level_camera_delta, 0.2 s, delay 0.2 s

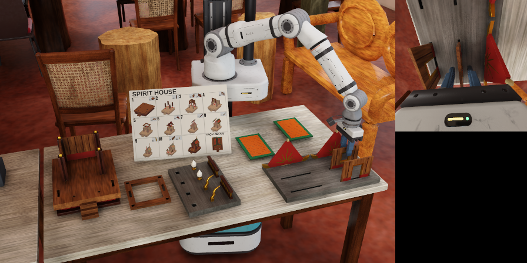R 570 1006 1481, 0 100 0, -29 0 96, 30. Base. Camera 1105, -1 52 85, 100 2 0

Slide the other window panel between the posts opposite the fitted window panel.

R500504500500500500470
